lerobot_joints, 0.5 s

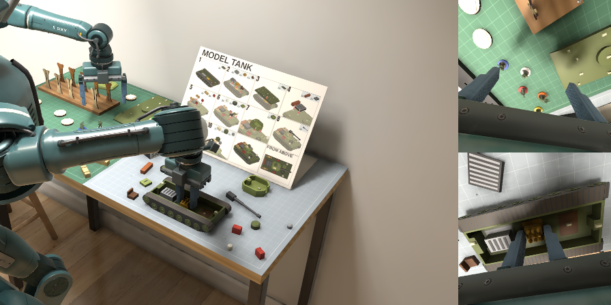R joints 102 23 -127 93 -79 59 35, 471 -118 30, 0 -1 -100, 47 -88 1, 30. L joints 96 72 -105 107 -91 80 -71, 417 365 92, -1 0 -100, 96 -27 -1, 110. Torso joints 370. Base. Camera -8 -1052 888, 45 70 -56, 87 -49 7
{"right_j1.pos": 101.9, "right_j2.pos": 23.0, "right_j3.pos": -126.7, "right_j4.pos": 93.1, "right_j5.pos": -79.5, "right_j6.pos": 58.7, "right_j7.pos": 35.3, "right_grip.pos": 27, "left_j1.pos": 95.6, "left_j2.pos": 71.9, "left_j3.pos": -105.0, "left_j4.pos": 106.8, "left_j5.pos": -90.7, "left_j6.pos": 80.5, "left_j7.pos": -70.9, "left_grip.pos": 100, "t1.pos": 370.2, "forward.pos": 0.0, "left.pos": 0.0, "turn_left.pos": 0.0}

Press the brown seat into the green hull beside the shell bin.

{"right_j1.pos": 105.8, "right_j2.pos": 23.1, "right_j3.pos": -122.7, "right_j4.pos": 99.6, "right_j5.pos": -79.0, "right_j6.pos": 62.9, "right_j7.pos": 20.9, "right_grip.pos": 31, "left_j1.pos": 95.6, "left_j2.pos": 71.9, "left_j3.pos": -105.0, "left_j4.pos": 106.8, "left_j5.pos": -90.7, "left_j6.pos": 80.5, "left_j7.pos": -70.9, "left_grip.pos": 100, "t1.pos": 370.2, "forward.pos": -0.1, "left.pos": -0.1, "turn_left.pos": 0.0}
